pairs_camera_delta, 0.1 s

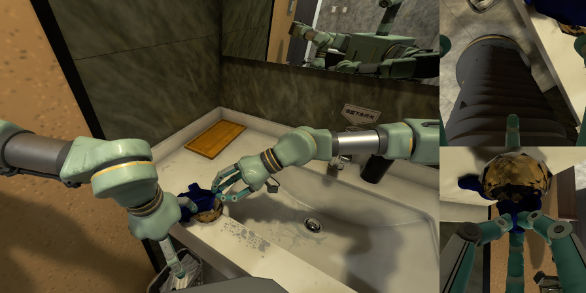R -1 119 529, -77 51 38, -32 19 -93, 3, tips 0 -5 147, 9 7 147, -7 10 147. L -110 200 433, 9 71 70, 58 -61 54, 140, tips 0 78 147, 68 -39 147, -68 -39 146. Base. Head -10 36. Camera 503, 0 -81 -59

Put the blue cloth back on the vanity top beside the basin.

R: position x=+24 y=+14 z=+6 rotation rx=+0.3 ry=-0.8 rz=+0.6 grip=+47 thumb thumb_x=+0 thumb_y=+34 thumb_z=-28 index index_x=-40 index_y=-24 index_z=-42 middle middle_x=+37 middle_y=-27 middle_z=-40 | L: position x=+0 y=+0 z=+0 grip=-1 thumb thumb_x=+0 thumb_y=-1 thumb_z=+0 index index_x=+0 index_y=-1 index_z=+0 middle middle_x=+0 middle_y=+0 middle_z=+0
